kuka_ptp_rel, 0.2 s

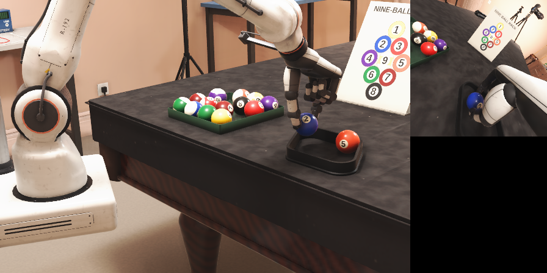R joints 4 17 104 28 39 -71, 675 53 83, -1 1 -100, 87 50 -1, 30, tips 21 32 177, 22 101 178, 9 64 89, -14 61 79, -31 59 72. Torso joints 405. Camera 96 -1301 534, 22 92 -32, 97 -25 -5

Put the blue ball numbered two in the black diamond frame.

PTP_REL {A1 -0.18, A2 1.09, A3 1.05, A4 2.74, A5 -2.46, A6 -1.95}
GRIP(14.3)
